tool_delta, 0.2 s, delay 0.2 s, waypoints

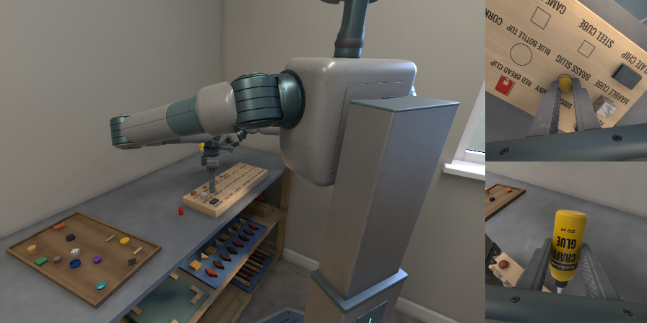R -163 452 1137, -85 49 -19, -5 28 96, 42. L -124 563 977, 0 100 -1, 16 0 -99, 19. Base. Camera 614, 1 40 92, 100 -2 0

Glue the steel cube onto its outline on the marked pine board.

R500501499500499500496 L500500500501501501510
